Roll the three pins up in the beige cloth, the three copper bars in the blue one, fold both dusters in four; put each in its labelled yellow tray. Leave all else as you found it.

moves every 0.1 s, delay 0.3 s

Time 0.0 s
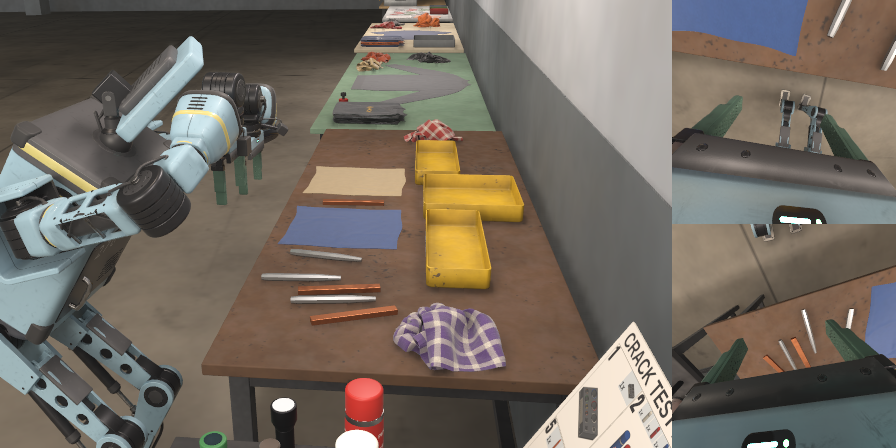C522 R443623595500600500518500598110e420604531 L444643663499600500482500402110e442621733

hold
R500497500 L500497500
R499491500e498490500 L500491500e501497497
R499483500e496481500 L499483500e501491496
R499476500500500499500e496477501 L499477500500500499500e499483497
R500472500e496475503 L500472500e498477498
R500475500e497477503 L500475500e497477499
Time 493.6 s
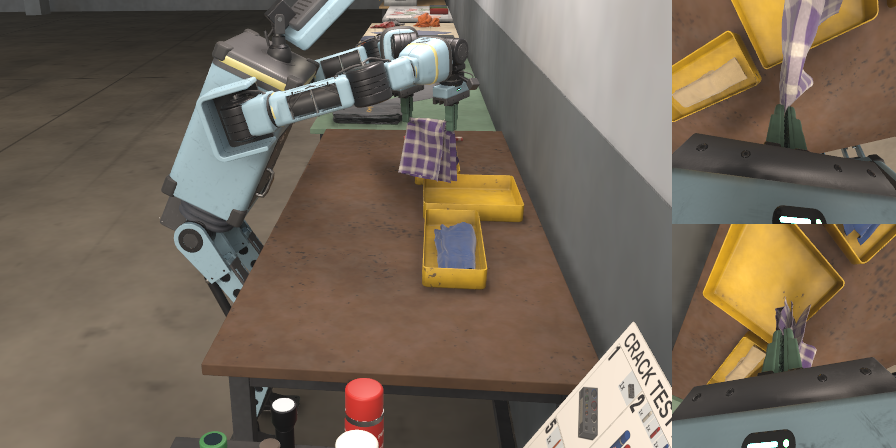C522 R577623726507600506430509429003e518581672 L550624753506600506430509429003e533584825

R505498489502515497500 L522499500502515496500
R505500488502515497500 L522501499502514496500
R506500490502514497500 L522501499502514496500
R507500490502515496500 L524500498502515496500
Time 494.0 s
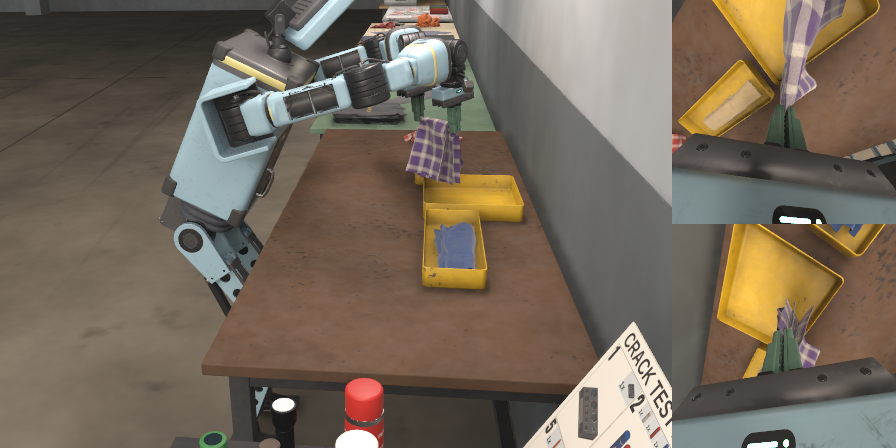C522 R579623721513599507417515447003e516581666 L559624753512599507417514447003e533583824

R508500490502515496500 L526500498502515496500
R510500490501514495500 L528500497502515495500
R512501490501514495500 L531500496501514494500
R513501491501514494500 L533500495500514494500
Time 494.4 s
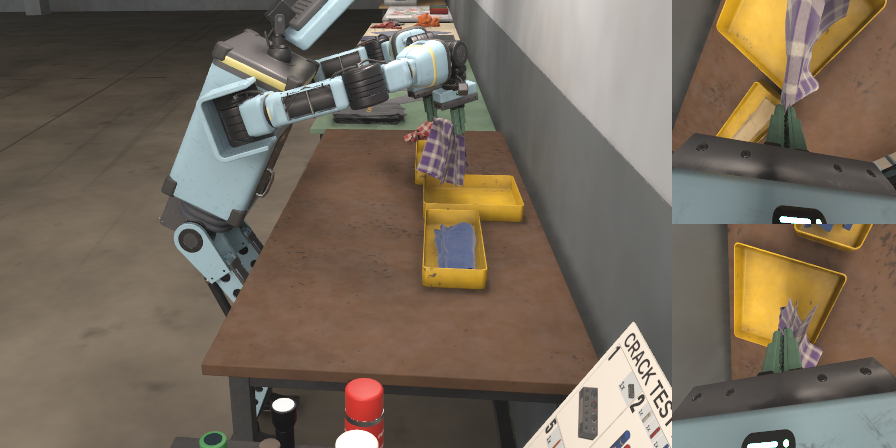C522 R582623716519598507408520467003e515581662 L569624753519598506408520467003e533584822

R514501491500514494500 L534501495500514494500e501501493
R515501492500514494500 L534501495501514494500e500500492
R517501493500514494500 L534501495501514493500
R519501493500514494500 L533501495500514493500
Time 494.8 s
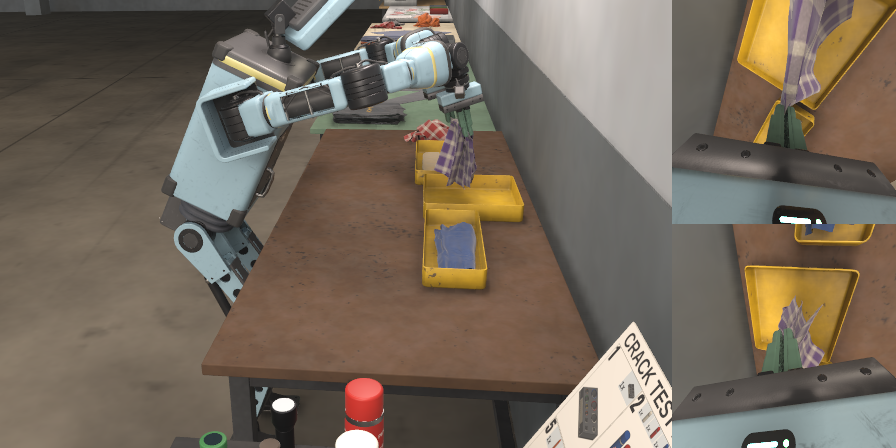C522 R587623712528596503405528487003e514580660 L582624751527596503405527487003e534585819

R521502493500511494500 L533502495500510494500
R523503494500507494500 L535502495500506494500
R527503494500503494500 L535503495500503494500
R531503494499501494500 L536503495499501493500
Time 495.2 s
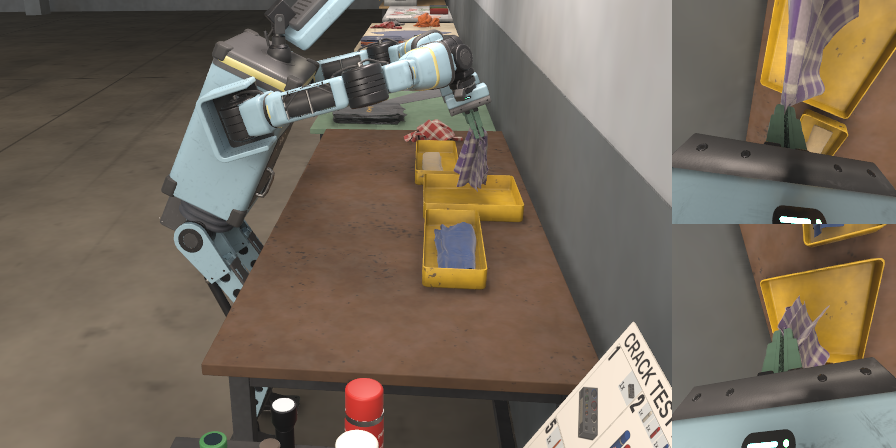C522 R595624709536593497407536507003e515580663 L597625749536593497407536507003e535586815

R534504495499500494500 L536504496499500493500
R534504496499500493500 L535504496499500494500
R528503496499500494500 L529503497499499495500
R520502496499499496500 L520503498499499496500
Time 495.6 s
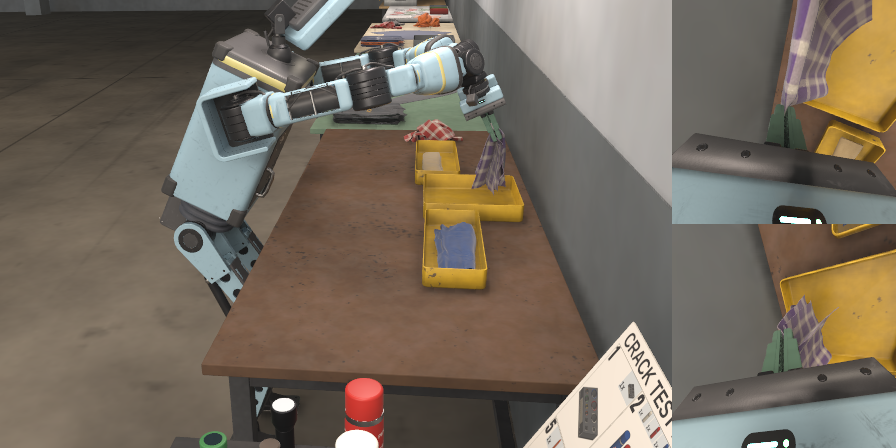C522 R607625707543590495411544511003e517583669 L612626747544590495411544511003e535589807

R511501498 L511501499500499497500
R504500500499500499500 L504500501
hold
hold
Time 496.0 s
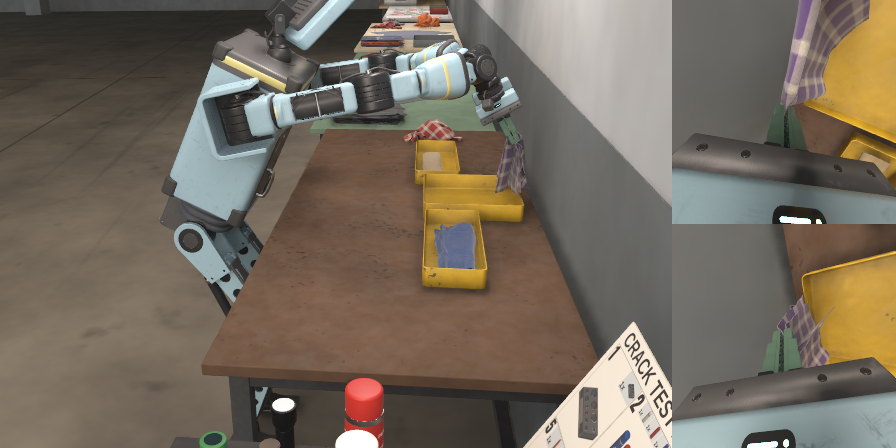C522 R618627705549587495414549510003e520588679 L623628745549587494414549510003e534591795

L500500500500500500500
hold
hold
hold
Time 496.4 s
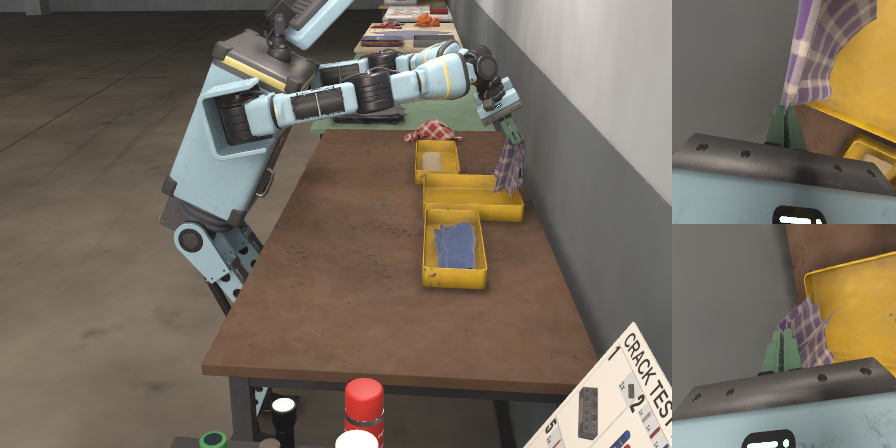C522 R618626706550587494414550510003e520588680 L623628746550586494414550510003e534592794

hold
hold
hold
hold
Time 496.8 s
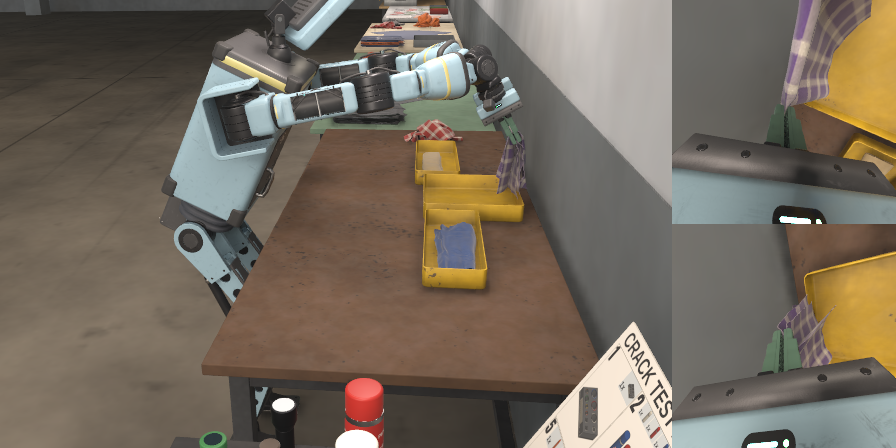C522 R618626706550587494414550510003e520588680 L623628746550587494414550510003e534592794

hold
hold
hold
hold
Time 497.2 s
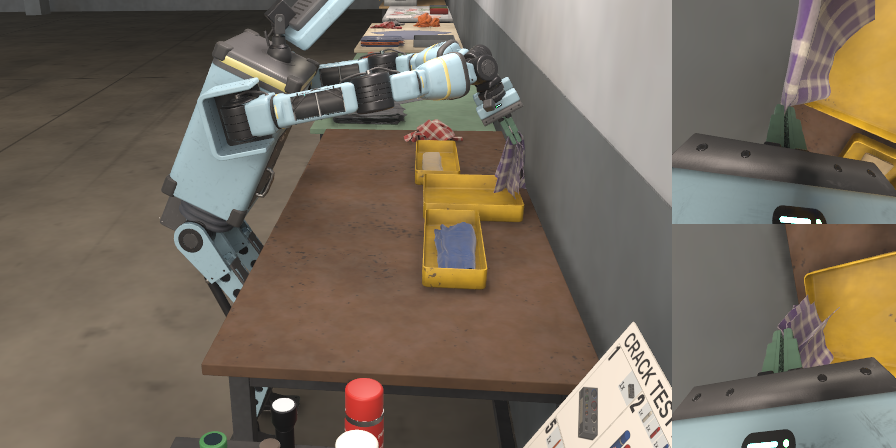C522 R618626706550587494414550510003e520588680 L623628746550587494414550510003e534592794

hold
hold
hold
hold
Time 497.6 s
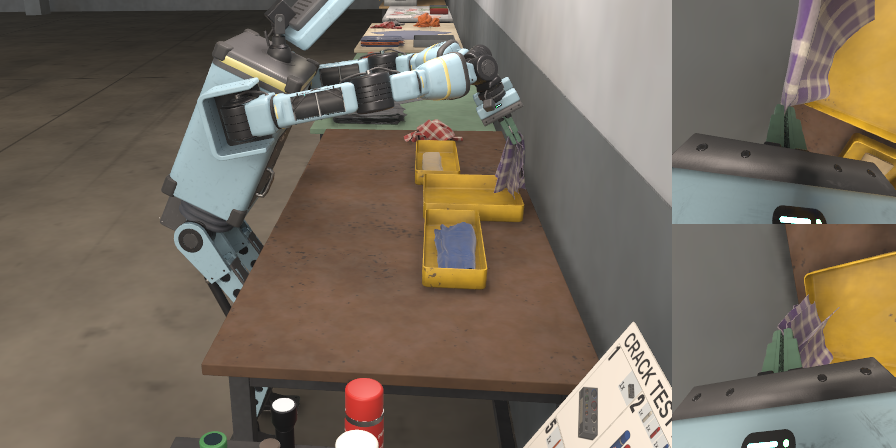C522 R618626706550587494414550510003e520588680 L623628746550587494414550510003e534592794

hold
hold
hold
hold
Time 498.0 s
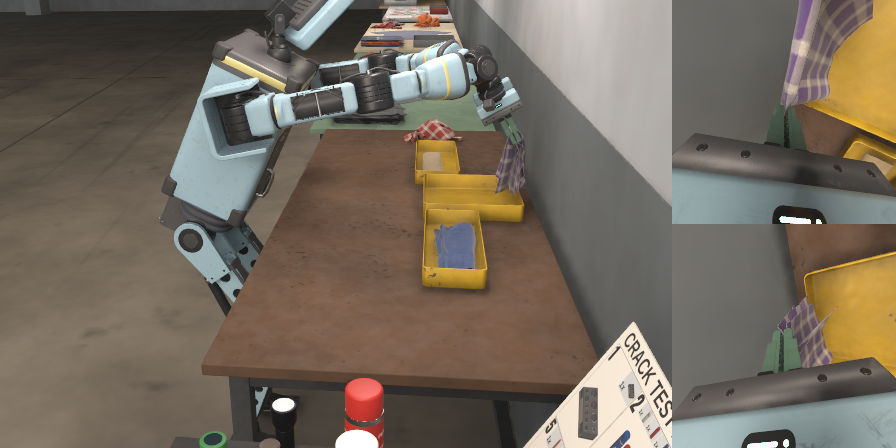C522 R618626706550587494414550510003e520588680 L623628746550587494414550510003e534592794

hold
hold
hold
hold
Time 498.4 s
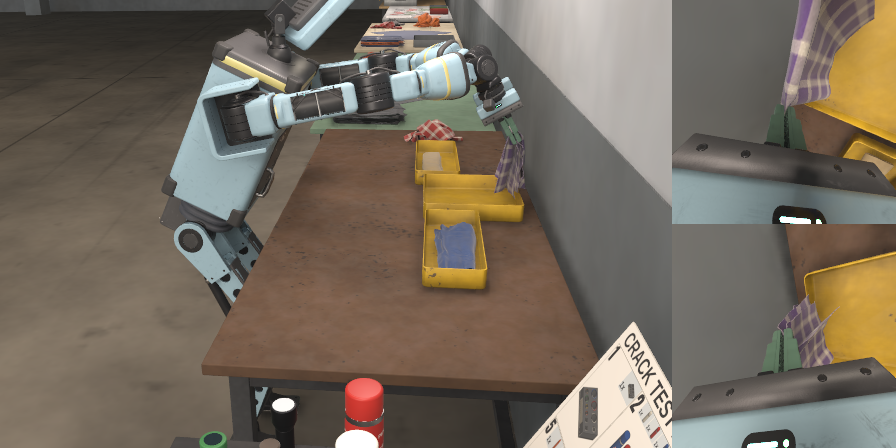C522 R618626706550587494414550510003e520588680 L623628746550587494414550510003e534592794

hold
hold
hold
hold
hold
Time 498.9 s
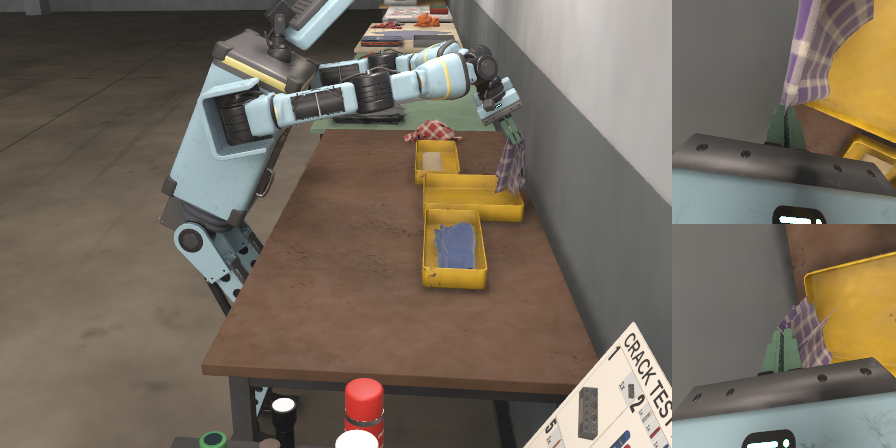C522 R618626706550587494414550510003e520588680 L623628746550587494414550510003e534592794

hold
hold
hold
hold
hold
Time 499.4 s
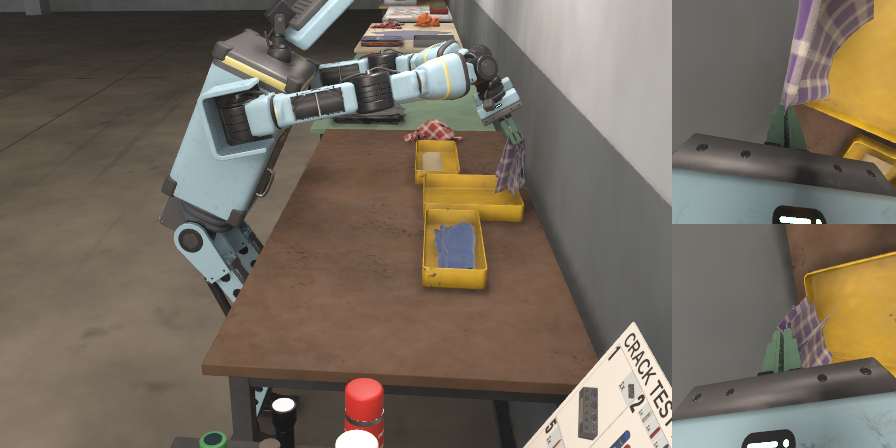C522 R618626706550587494414550510003e520588680 L623628746550587494414550510003e534592794

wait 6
R500504499 L500504499
R500509499 L500509498
R500515498 L500515497
R499519498 L500519497
R497521498 L498521497e502506504
R495520499 L495520498e503506510
R491516500 L490516500
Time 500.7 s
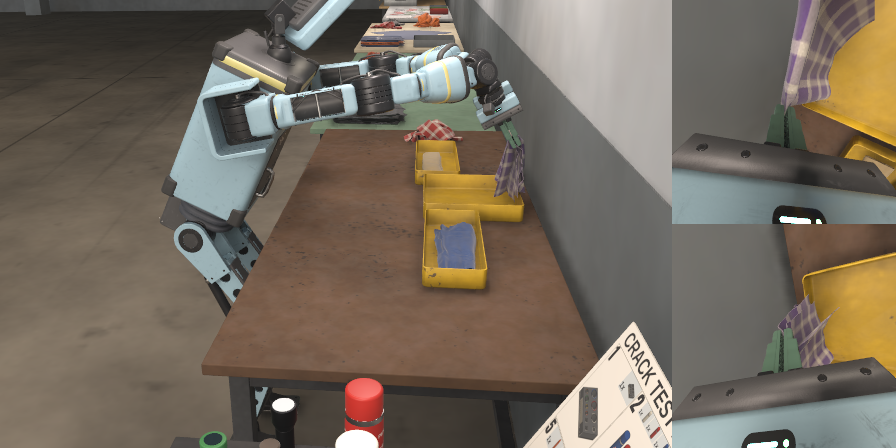C522 R618630705550587494414550510003e520590679 L623631745550586494414550510003e534593794

R485513502501500500500 L486513501
R481509502e495493478 L482509502
R480507502500500501500 L479507502500500501500
R479504503 L479505503
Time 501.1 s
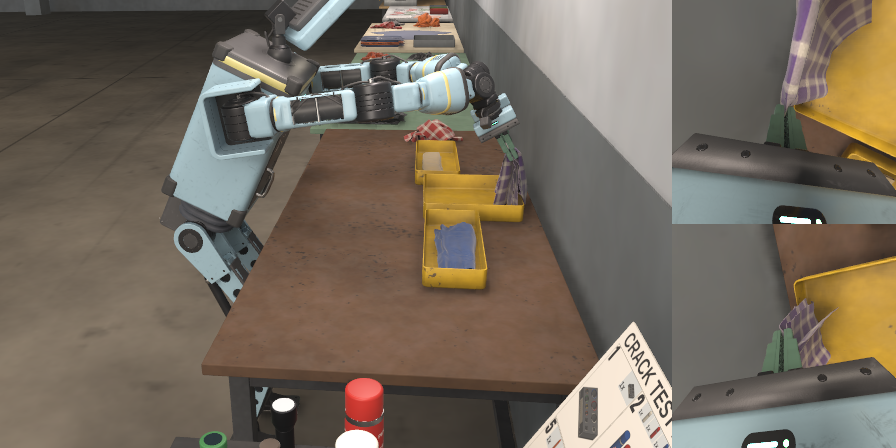C522 R616638705550587494414550510003e520593673 L621640744550586494414550510003e535597799

R479505503500500502500 L479505503500500502500
R480504502 L480504503
R479505502 L480504502
R479505502501500501500 L480505503500500501500
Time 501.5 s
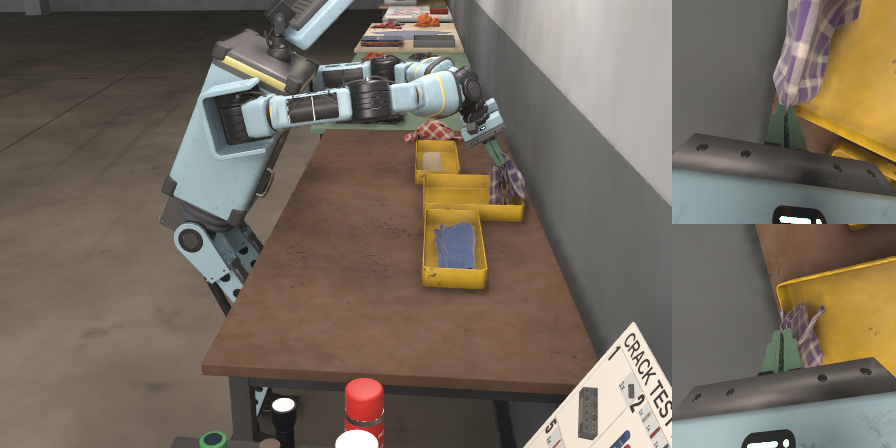C522 R608642706549587494414550510003e518590664 L612643745550587494414550510003e536597808

R480506503 L480506503
R481507503500500501500 L480507502e499498512
R481509502 L481508502501500501500
R481509502500500501500 L482509502
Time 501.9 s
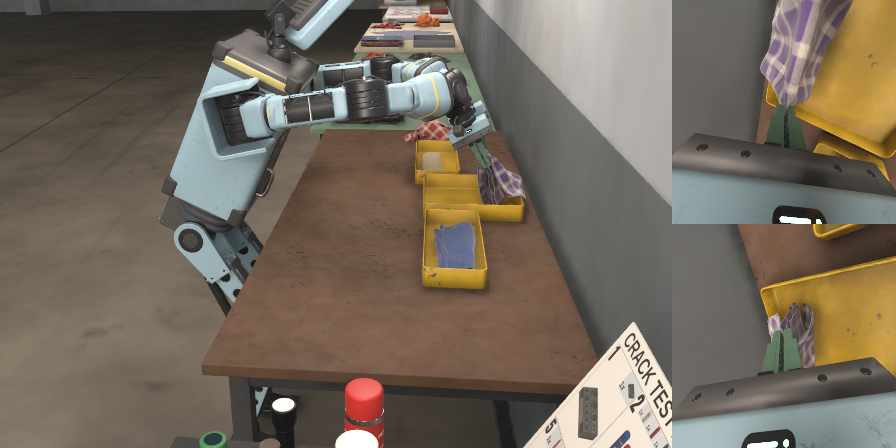C522 R599644707548587494413549511003e516588658 L604645746548587494413549510003e536598815

R481511502 L482512503
R483512502500500501500 L483512502500500501500
R484513502 L484513502
R484514502 L484514502
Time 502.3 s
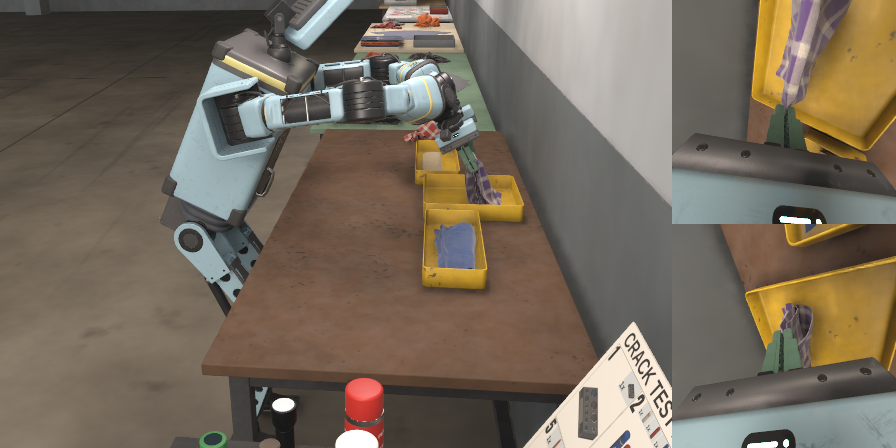C522 R590647708548588494413548511003e514588654 L595648747547588495413548510003e536598820

R485515502 L485514502
R485515502 L486515502
R486515502e499502497 L486516502
R487516502 L487517501
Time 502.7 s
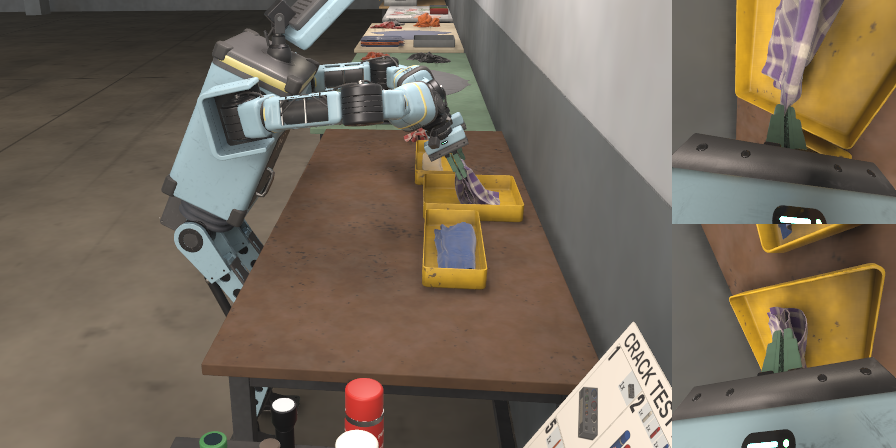C522 R583653708547588494413547511003e513590651 L588654748547588494412547510003e535600824

R488516501 L488516501e499504505
R490514501e500513496 L491513501
R493510501e500518495 L494509501
R497505500 L497506501
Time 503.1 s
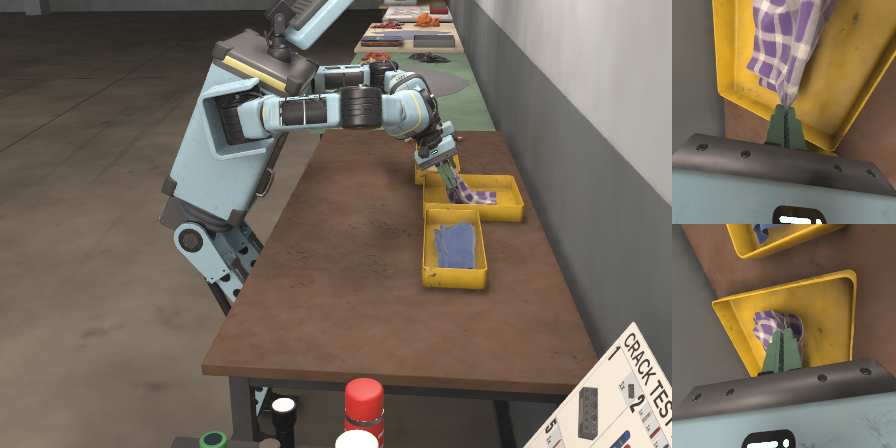C522 R577659709547588494413547511003e512591649 L582661748547588494412547510003e535604826

hold
L499500500
hold
hold
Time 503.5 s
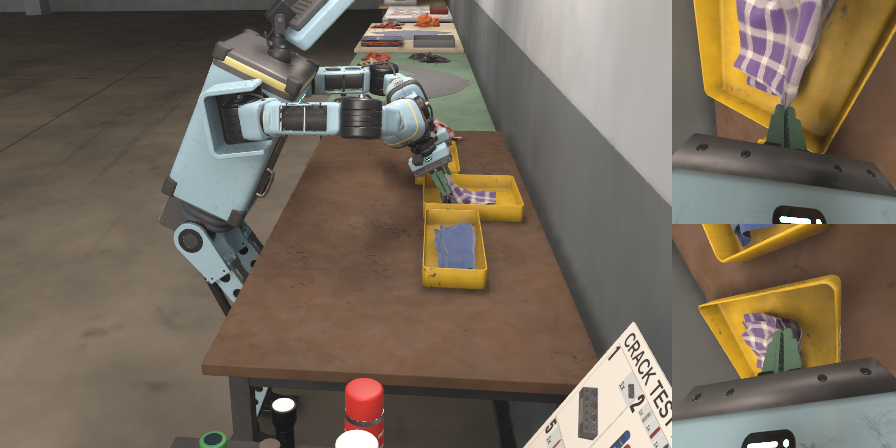C522 R574664709547588494412547511003e512597647 L579665749547588495412547510003e535605827

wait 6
R498501501500500502500 L498501500500500501500
R495503501501499504500 L495502501500500503500
R492504501501499505500 L491504501501499505500
R491505501501499506500 L489505501501499507500
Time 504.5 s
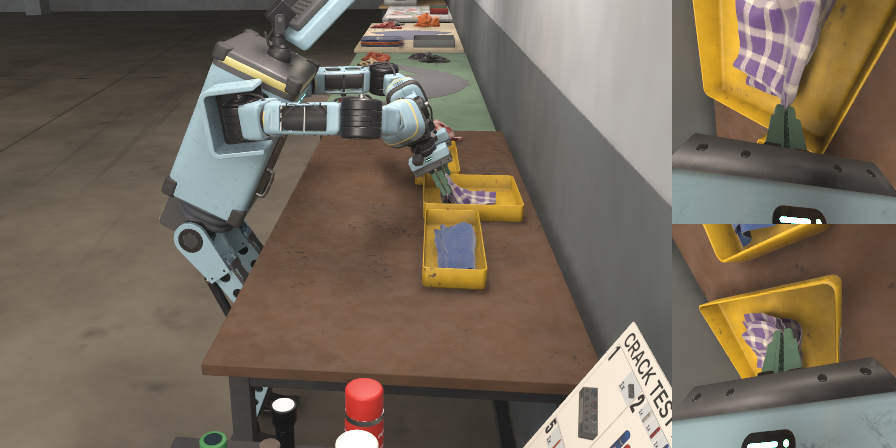C522 R574664709547588494412547511003e512597647 L579665749546588494412547510003e535605827

R491506502501499507500 L489506501501499507500
R491507501501499508500 L491506502501499507500
R493508501501499508500 L492508501501499507500
R494509501501499508500 L493509501501500508500
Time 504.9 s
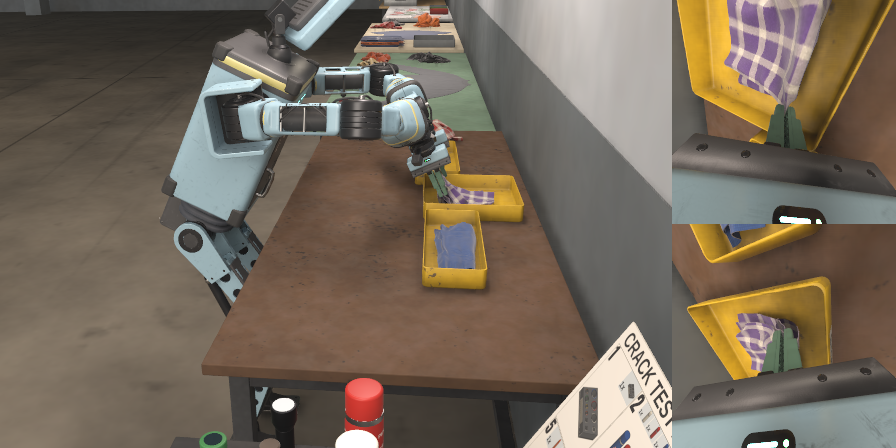C522 R571665710541591496409541510003e512597647 L575667749540591496409541510003e535606827

R495510501500500507500 L495510501501500508500
R496510501500500507500 L496510500500500507500
R497509501501500506500 L497509500500500506500
R499506500501500504500 L498506500500500504500
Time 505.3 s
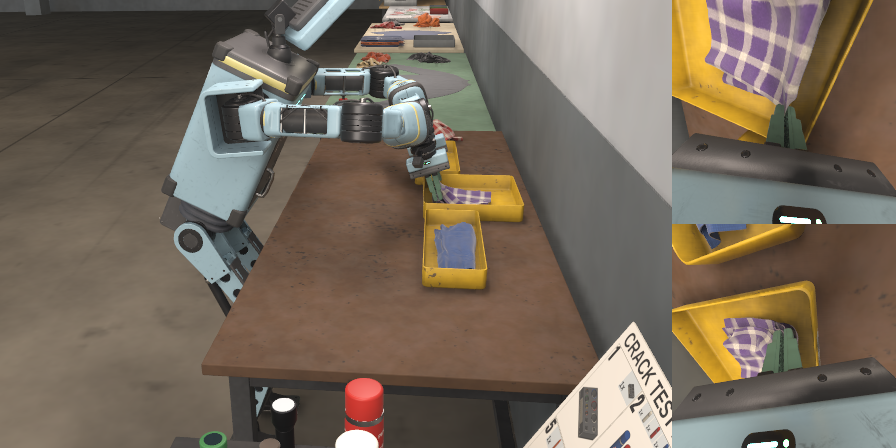C522 R568669710529596498405530509003e513599648 L572670750530595497405530509003e535607826

R499503499500500502500 L499503500500500502500
hold
hold
R500501500
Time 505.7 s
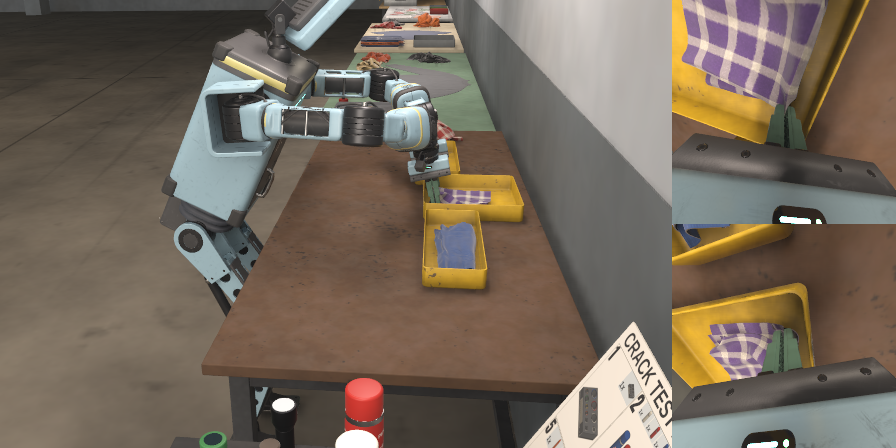C522 R567672711521598499403521509003e514602649 L570674750522598498403522509003e535610825

hold
hold
hold
R500500500500500500515 L500500500500500500514
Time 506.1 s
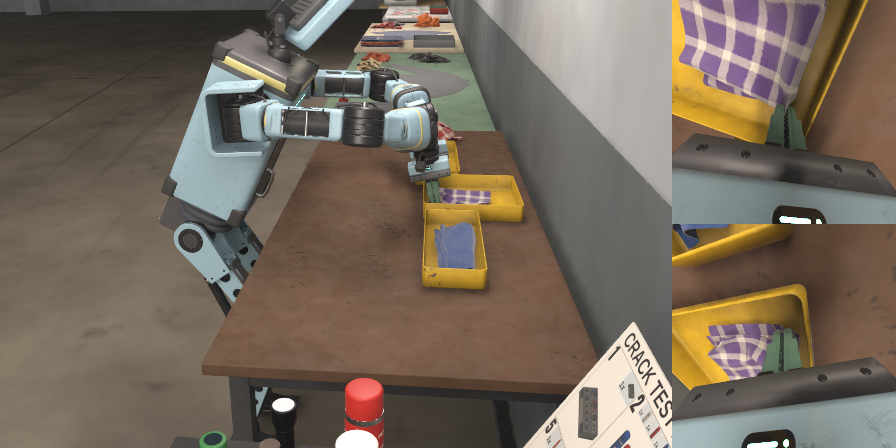C522 R567673711521598498403521509003e514602649 L570674750521598497403521509003e535610825

hold
hold
hold
R500499500500500500497
hold
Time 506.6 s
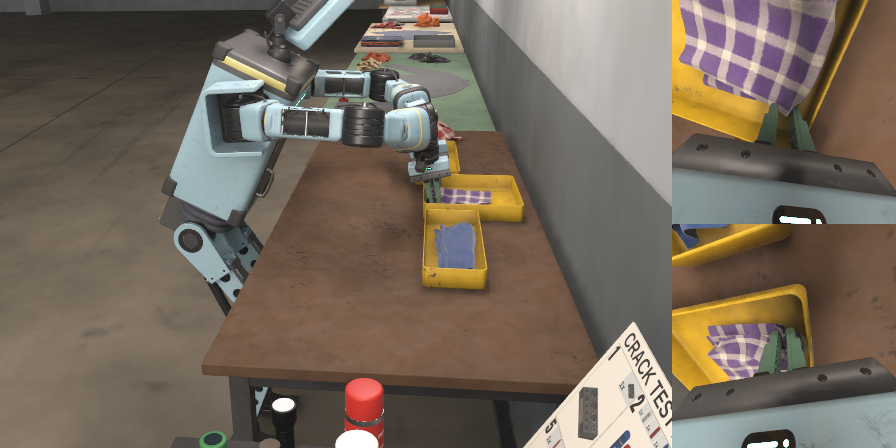C522 R567673711521598498403521509017e514602649 L570674750521598497403521509017e535610825

R500500500
hold
hold
hold
